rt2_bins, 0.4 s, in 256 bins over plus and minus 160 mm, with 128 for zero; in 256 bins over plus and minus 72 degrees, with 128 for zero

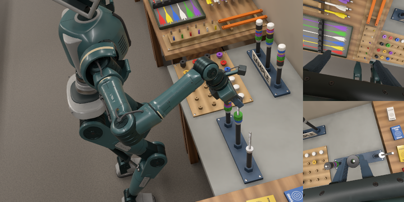R 462 -458 1051, 49 1 -87, 0 -100 -1, 28. L 508 303 1176, 0 0 -100, 0 -100 0, 110. Base. Camera 139 -1327 2049, 3 70 -72, 97 -20 -16

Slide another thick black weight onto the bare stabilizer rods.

0 128 128 92 128 128 128 216 128 128 128 128 128 128 0 128 128 128
